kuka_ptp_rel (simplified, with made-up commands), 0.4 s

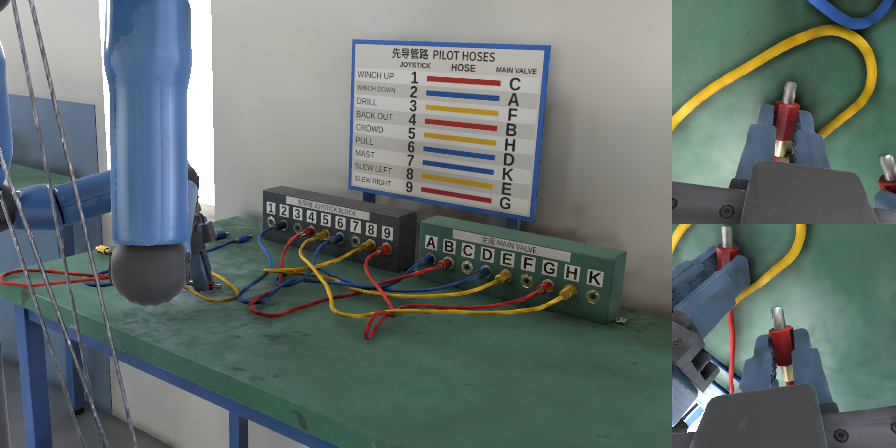R joints -44 -19 124 5 -76 83, 308 31 52, 28 39 -88, -56 -67 -47, 17. L joints -22 -7 110 10 -91 -39, 395 50 15, 12 -23 -97, -88 -47 0, 17. Torso joints 747. Base. Camera -542 -1000 495, 77 59 -25, 62 -79 2

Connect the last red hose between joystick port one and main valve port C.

R: PTP_REL {A1 7.84, A2 3.00, A3 5.88, A4 3.13, A5 -11.75, A6 -8.87}
R: GRIP(0.0)
L: PTP_REL {A1 2.68, A2 -1.35, A3 7.90, A4 0.61, A5 -6.94, A6 -1.41}
L: GRIP(0.2)
